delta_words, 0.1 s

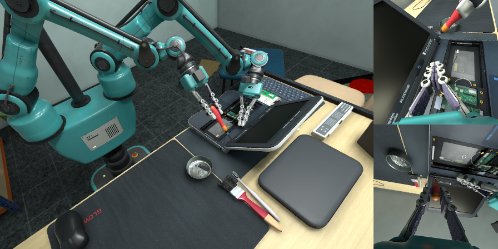R 45 479 517, 46 72 -52, 77 -3 64, 20. L 152 569 544, -34 57 -75, -91 0 42, 0. Camera 620, -8 71 70, 99 11 0

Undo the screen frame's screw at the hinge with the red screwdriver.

R right 4 down 1 away 1 tipnear 16 ccw 25 tipleft 18 close 20 L down 2 tipaway 0 open 1
